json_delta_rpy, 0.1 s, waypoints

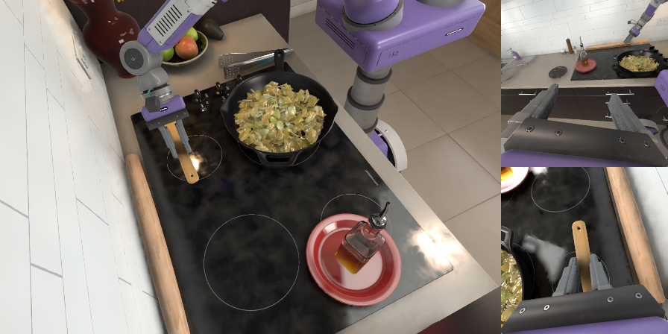R 168 -744 84, 57 0 -82, 0 -100 0, 23. L 434 79 322, 18 -91 -38, -94 -5 -33, 94. Camera 657 -731 670, -52 17 -84, 40 91 -7

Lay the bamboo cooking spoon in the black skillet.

{"right": {"position": {"x": -0.2, "y": 4.5, "z": 2.0}, "rotation": {"roll": 0.1, "pitch": -0.1, "yaw": 0.0}, "grip": 0.00}, "left": {"position": {"x": -0.1, "y": -0.3, "z": 0.0}}}
